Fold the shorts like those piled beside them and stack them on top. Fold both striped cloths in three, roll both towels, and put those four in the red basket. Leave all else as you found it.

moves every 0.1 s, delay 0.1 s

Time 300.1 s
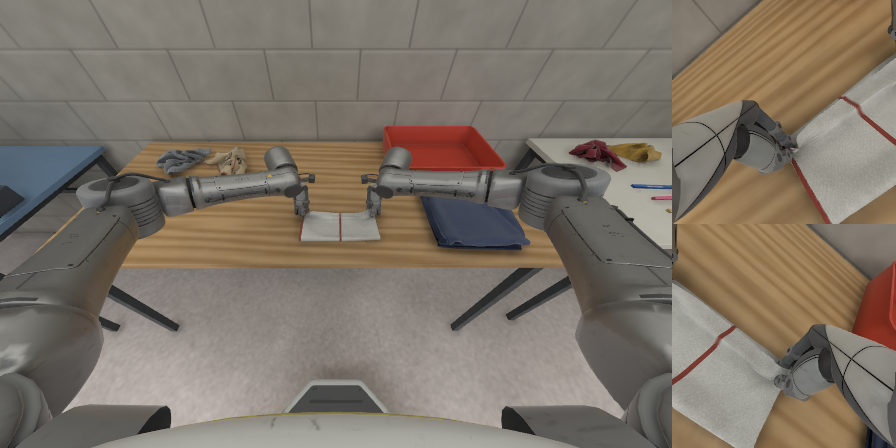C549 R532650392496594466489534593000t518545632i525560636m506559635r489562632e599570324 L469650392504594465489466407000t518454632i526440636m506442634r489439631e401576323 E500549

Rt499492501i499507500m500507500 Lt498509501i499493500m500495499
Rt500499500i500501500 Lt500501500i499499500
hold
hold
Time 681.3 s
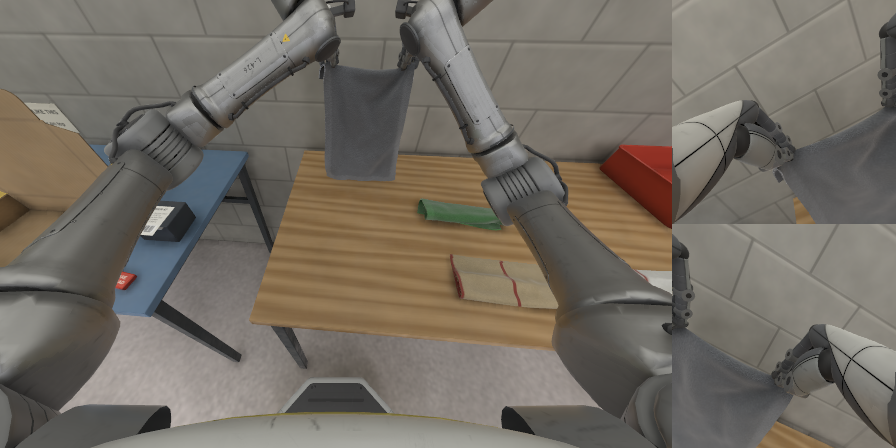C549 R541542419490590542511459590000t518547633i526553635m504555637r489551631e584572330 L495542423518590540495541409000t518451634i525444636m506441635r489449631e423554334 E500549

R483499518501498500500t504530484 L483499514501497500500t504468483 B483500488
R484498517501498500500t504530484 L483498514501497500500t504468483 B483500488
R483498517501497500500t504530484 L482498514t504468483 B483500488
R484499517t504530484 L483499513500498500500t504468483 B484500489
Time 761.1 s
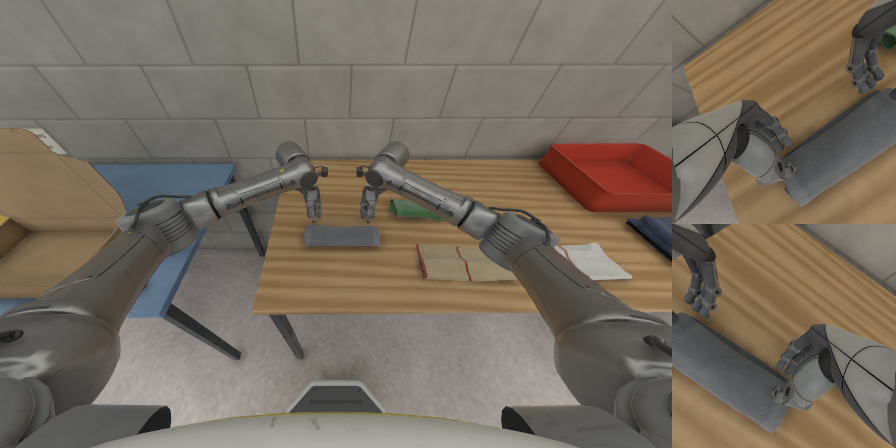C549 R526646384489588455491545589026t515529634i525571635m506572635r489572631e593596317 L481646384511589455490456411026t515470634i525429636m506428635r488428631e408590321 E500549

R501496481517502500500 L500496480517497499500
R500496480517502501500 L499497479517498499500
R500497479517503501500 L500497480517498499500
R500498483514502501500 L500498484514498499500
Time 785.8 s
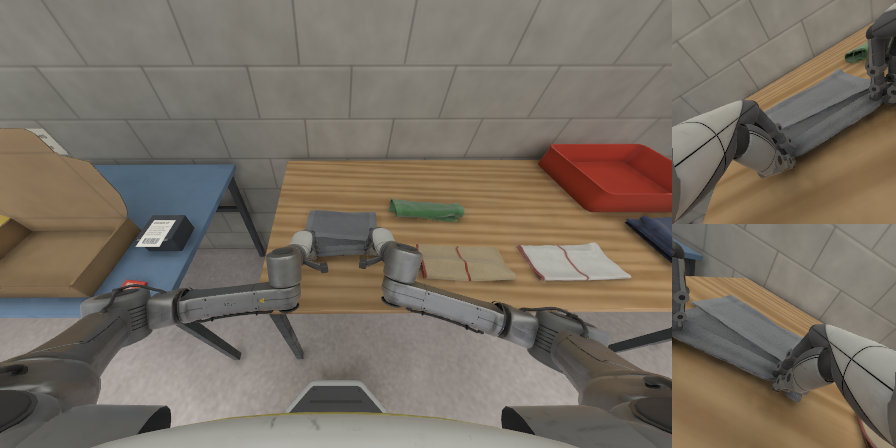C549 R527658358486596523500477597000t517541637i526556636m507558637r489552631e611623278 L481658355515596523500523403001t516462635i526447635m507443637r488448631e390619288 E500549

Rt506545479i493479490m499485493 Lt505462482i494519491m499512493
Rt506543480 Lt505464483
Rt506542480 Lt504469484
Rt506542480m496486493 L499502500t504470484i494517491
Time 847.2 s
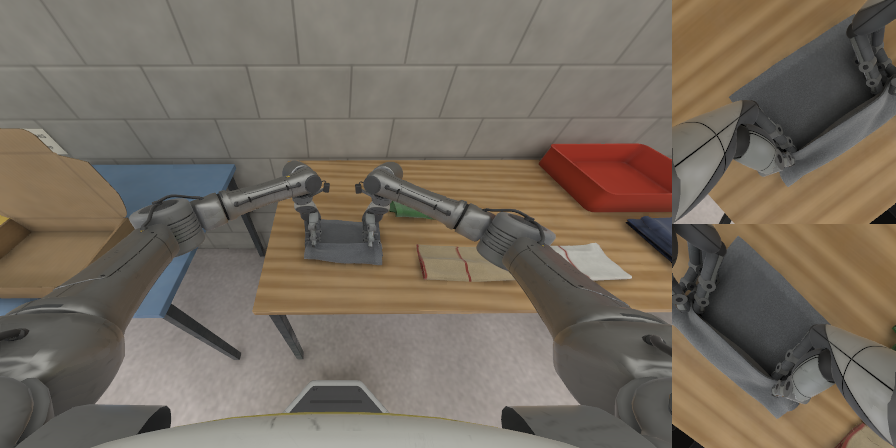C549 R526657362494560420487579560004t515533636i525551635m506555634r489551630e589595318 L480657364506560420487421440000t517459635i527445636m505443635r489450629e415590323 E500549

Rt506545480m500491496 L499499502t505463481
R501500501499500499500t506545480 Lt505463481
Rt506546480 Lt505463481
R501500499t506546480 Lt505463481
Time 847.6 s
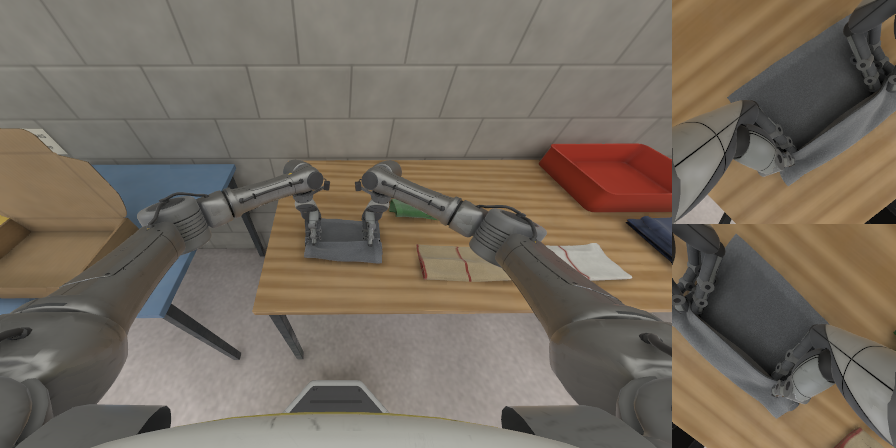C549 R527657364494557418487581557004t515532636i525551635m506555634r489551630e586595320 L481656365505557418486419443000t517459635i527445636m505443635r489450629e417590324 E500549

Rt506545481i494482491r500498499 Lt505463482
R502499499501500500500t504535487i497491496m500497498r500503500 L498498499t503474488i495513493m501503497r500495501
R502497498502500500500t501514495i500508501m500508500r500512501 L498497499501500500500t500495496i498497499m501493500r500487502
R501496498502500500500t500499498i501517502m500513501r500516501 L498496498t498510500i500486500m501486501r500483502
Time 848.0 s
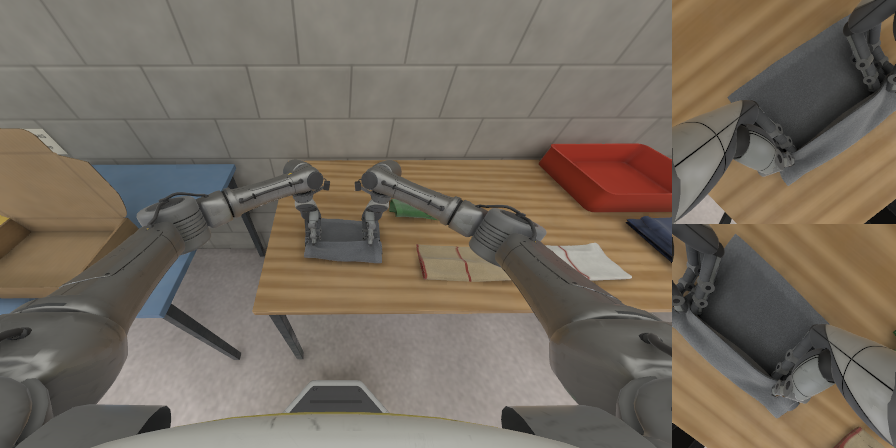C549 R527657364494557418487581558005t516533636i526553635m506556634r489553630e586595320 L480656365505557418486419442000t517458634i526444636m506442634r489448630e417590324 E500549

R501496498502500500500t499495498i500518500m500515501r500512500 L498496498502500500500t498513500i500483500m500486501r500488501
R501497498502500500500t499492499i498517499m500513501r500512500 L499496498502499500500t498514501i499486499m500487502r500490501
R501498499502500500500i498507498m500512501r500509500 L500496498502499500500t499506500i499494499m500488502r500493500e498496502
R500498499t500499500i499501499 L500497498t500501500i499501500m501490502
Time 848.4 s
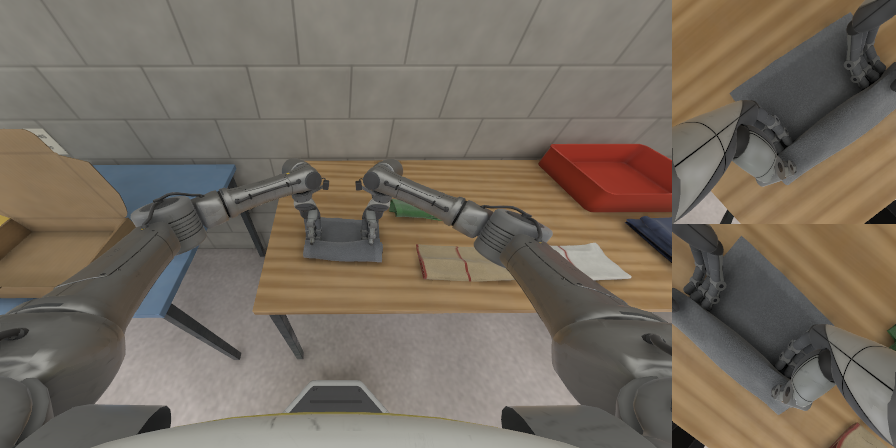C549 R527655364494560420487579560025t515529634i525574636m506569634r489570631e588595320 L480655365506560420487421440026t515471634i525426635m506432634r489431631e415589324 E500549

R500498499502501500500i500497500m500509502r500504501 L500497499502500500500m501491502
R500499501504501500500 L500498501503500500500i500502500
R501499504505501500500 L499498504505499499500
R501499505506501500500m501504502r500500501 L500498505506499499500
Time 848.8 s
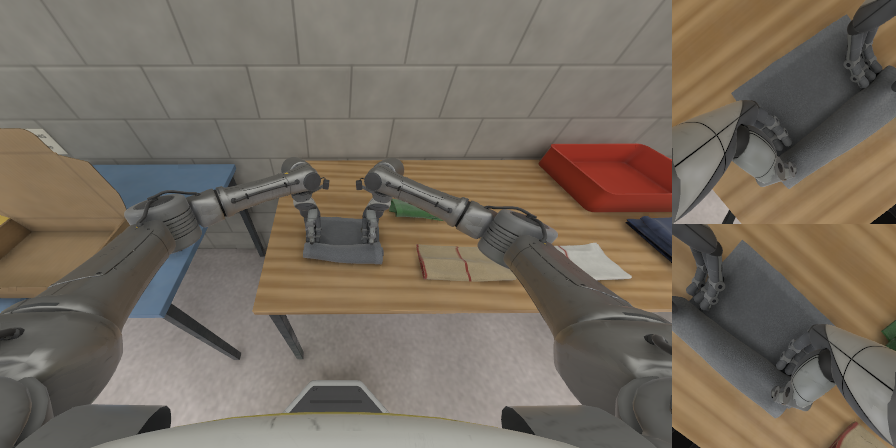C549 R527654365494563423487576563028t515529634i525572635m506574635r489574631e590594319 L480654365506563422487423437027t515471634i525429635m507426635r489428631e413588324 E500549

R501498505507501500500r500498500 L499497505507499500500m500497501
R500493502510501501500m500502501 L499492502510499500500m500499501
R501487499514502501500m500500501e520497492 L499487498514498499500
R500484496517503500500m500497499 L500483495516498499500m499504499
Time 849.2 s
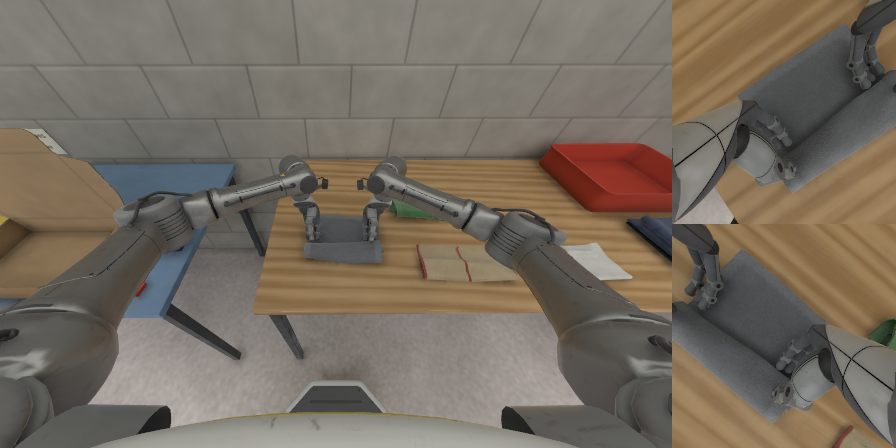C549 R527653366492572431488568572029t515529634i525572635m507577636r489573632e594594317 L480653367507572431488432428029t515471634i525429635m507423637r489428631e409587322 E500549

R500484494517503500500m500495499 L500483494517497499500m499505499
R500489492517502501500 L500489492517497499500m500504499
R501495489517502501500 L499495489517498499500
R500499487517502501500 L499498487517498499500
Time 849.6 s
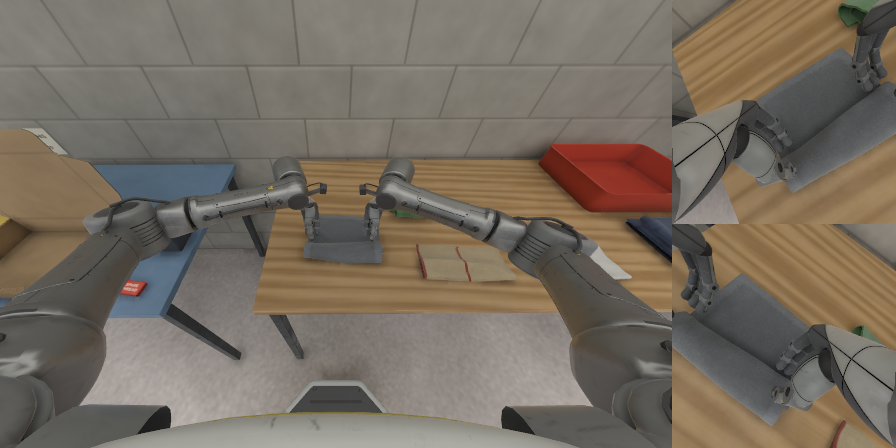C549 R527648365490587451490548587026t515529634i525572635m507572636r489573632e604594312 L480648366510587451490452413026t515471634i525429635m506428636r489428631e399587318 E500549

R500499486517503501500 L500499486517498499500
R500499486516503501500 L500499486516497499500
R500499486516502501500 L500499486516497499500
R500500487517502500500 L499500487517498500500e490515485
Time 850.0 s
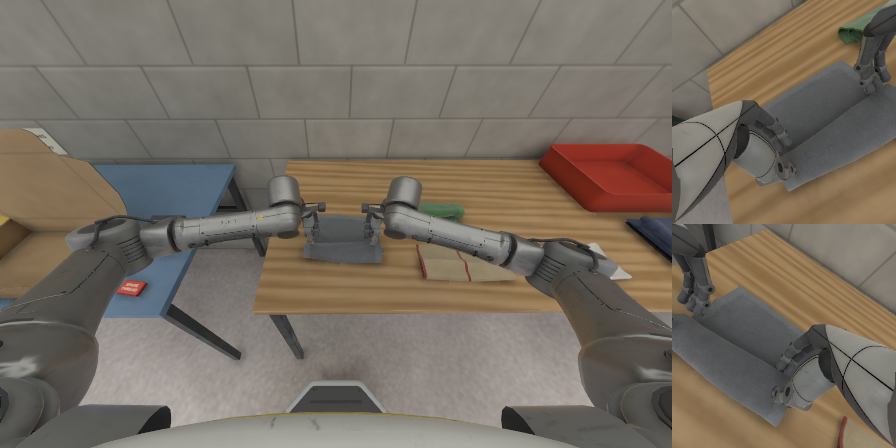C549 R527648361487596474494525597026t515529634i525572635m507572636r489573632e611600304 L480647362513596474493475403026t515471634i525429635m507428635r489427631e391592311 E500549

R500500487517502500500 L500501487517498500500e492516485
R500500487517503500500 L500500487517498499500e494518484
R500500488516503501500 L500500488516498499500
R500501492511501501500 L499501492510498500500
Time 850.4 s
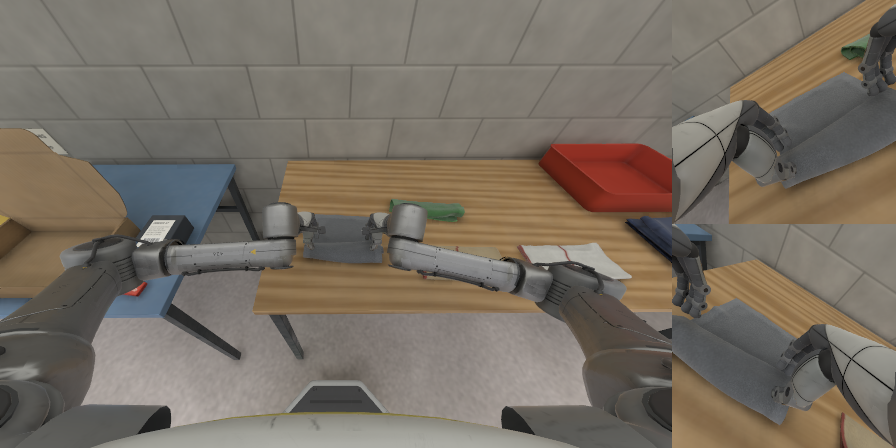C549 R527648357486599499497501600026t515529634i525572635m507572636r489573632e615606295 L480647358514599498496499400026t515471634i525429635m507428635r489427631e387598305 E500549

R500501497504500500500 L500501496504499500500
R500501500 L500501500
hold
hold
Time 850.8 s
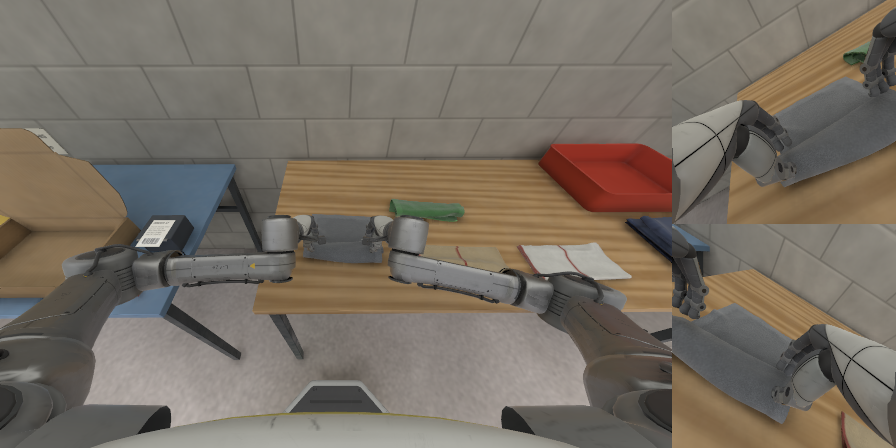C549 R527648357486599505497495600026t515529634i525572635m507572636r489573632e615610291 L480648357514599505497505400026t515471634i525429635m507428635r489427631e387602302 E500549

hold
R500499498
R501499498 L500498499
hold
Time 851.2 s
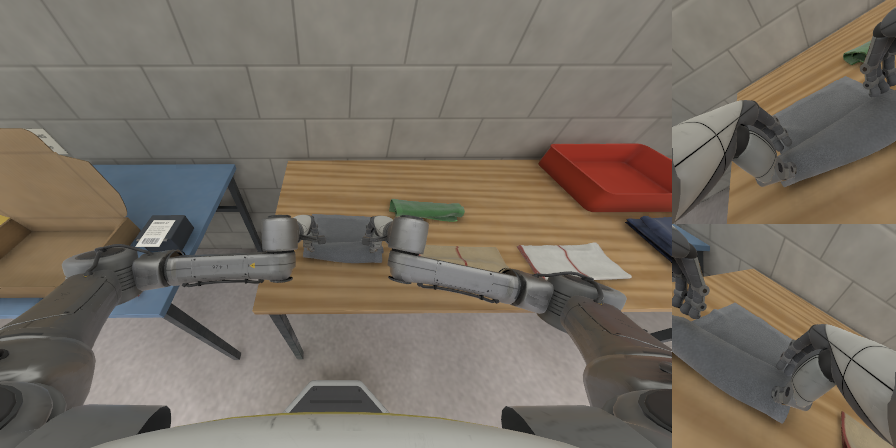C549 R527648356486599505497495600026t515529634i525572635m507572636r489573632e615610291 L480647357514599505497505400026t515471634i525429635m507428635r489427631e387602302 E500549

R500499499 L500499499
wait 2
R504500512e501493506 L507500513
R508501525499500500500 L513501527499500500500
R507501533498500500500 L512502534498500500500i500499500
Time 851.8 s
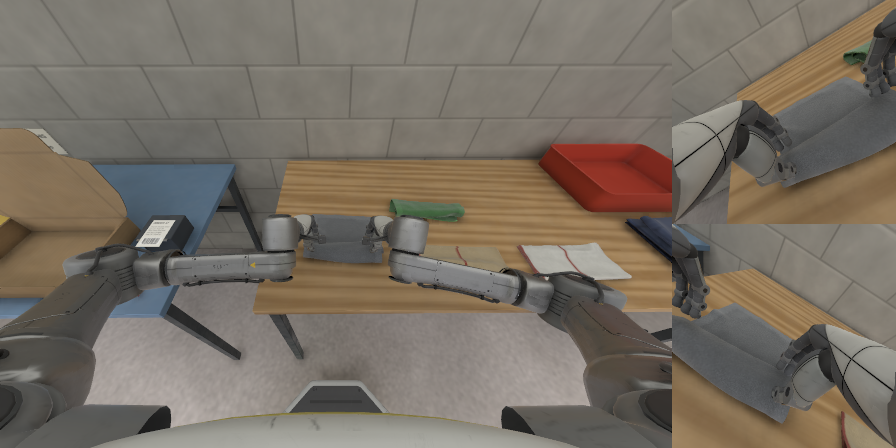C549 R528648358486599505497495600026t515529634i525572635m507572636r489573632e616609292 L481648359514599505497505400026t515471634i525429635m507428635r489427631e388602303 E500549

R503502533498500500500 L505503534498501500500e513491515
R500500532499500500500 L500502533499501500500e510489514
R500500531499500500500 L498500534499500500500
R500500531499500500500 L499501533499500500500
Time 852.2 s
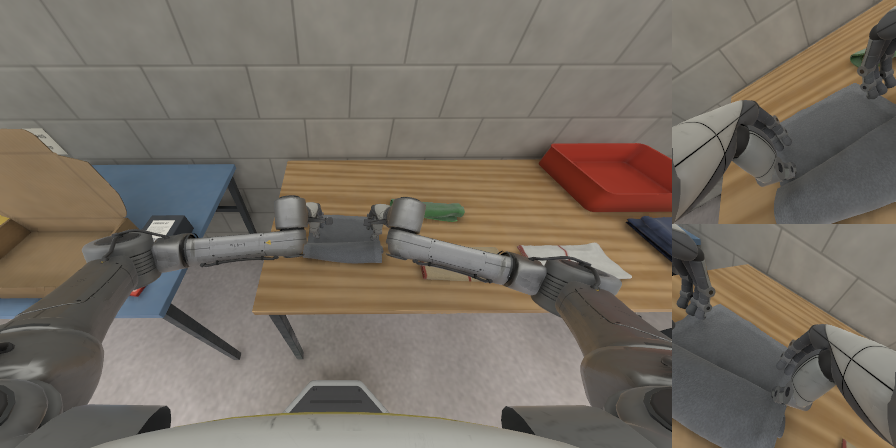C549 R529649371486599501497498600026t515529634i525572635m507572636r489573632e613605298 L484649373514599501496502400027t515471634i525428635m507428635r489427631e394599309 E500549

R500501531499500500500 L500501533499500500500
R500501531499499500500e486491517 L500502534499500500500
R500501532e486490518 L500501534499500500500
R500500532499500500500 L500501533499500500500
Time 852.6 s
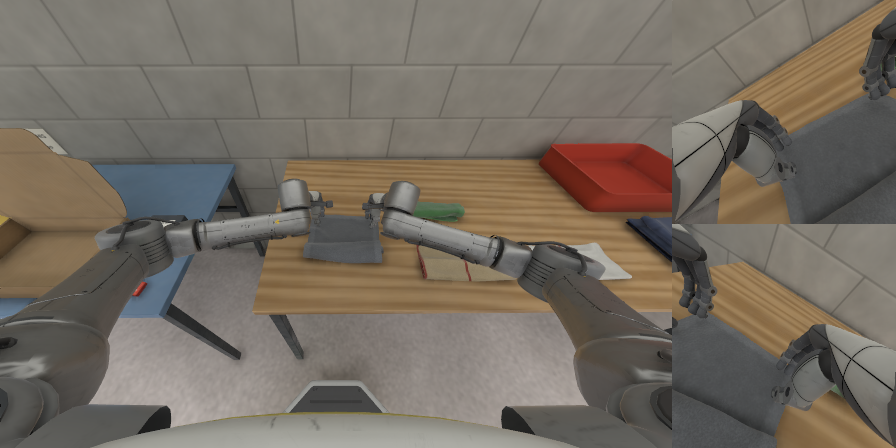C549 R529650385486599499497501600026t515529634i525572635m507572636r489573632e608602304 L484650387514599499496499400027t515471634i525428635m507428635r489427631e400596314 E500549

R500502529 L500503531
R500506519 L499507521
R500512508 L499513509e509502502
R500515502 L499515502
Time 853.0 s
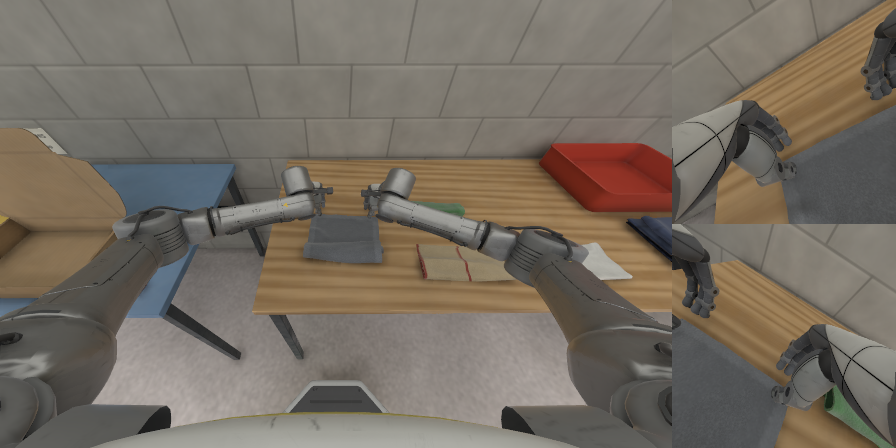C549 R529651396486599497496503600026t515529634i525572635m507572636r489573632e602599310 L484652399514599497496497400027t515471634i525428635m507428635r489427631e406593318 E500549

R500515501 L500514501
R500512500500500500500 L500512500500500500500
R500507500 L500507499
R500504499 L500504499
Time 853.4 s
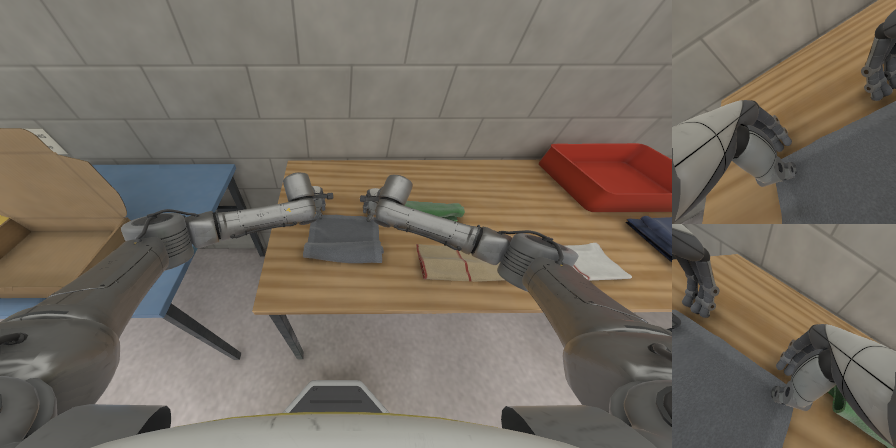C549 R529658398486599497496502600026t515529634i525572635m507572636r489573632e600602309 L484658401514599497496498400027t515471634i525428635m507428635r489427631e408596318 E500549

R500503498 L500503498
L499502498
hold
hold
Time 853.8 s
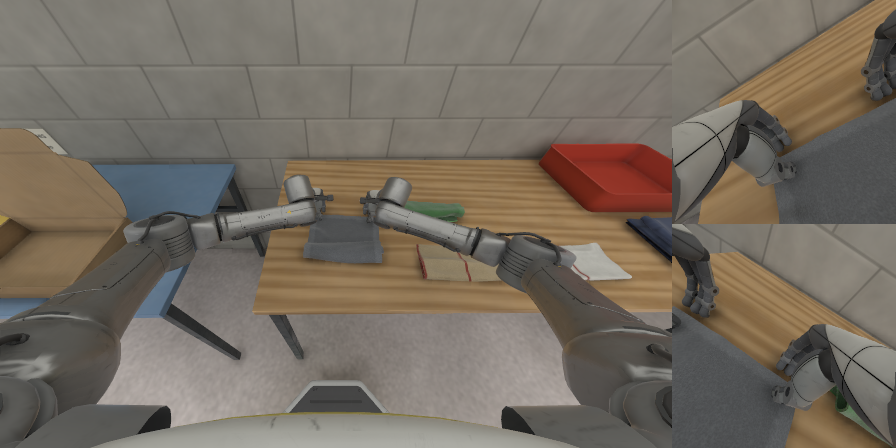C549 R529659398486599497496502600026t515530634i525572635m507572635r489573632e600603309 L484659401514599497496498400026t515470634i525428635m507428635r489427631e409597318 E500549

R500501500499500500500i500499500m500498500r500498500 L500502500499500500500t500499500i500501500m500502500r500501500
R500501500498500500500t501503500i500496500m500495500r500494500 L500502500498500500500t501496500i500504500m500505500r500504500
Ri500496500
R499501500t501504500i500495500m500495500r500494500 L499502499i500504500m500505500r500504500
